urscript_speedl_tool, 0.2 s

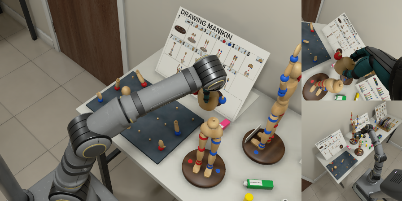R 163 739 663, 1 100 0, 42 0 91, 33, tips 13 16 105, 21 62 105, 6 62 105. Base. Camera 1885, -1 76 65, 100 1 0

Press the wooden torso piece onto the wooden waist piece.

speedl(in_tool([-0.088, -0.104, -0.055, -0.02, 0.01, -0.11]), a=5)
rq_move(195)
set_thumb([0.000, 0.000, 0.000])
set_index([0.000, 0.000, 0.000])
set_middle([0.000, 0.000, 0.000])
set_base([0.000, 0.000, 0.00])
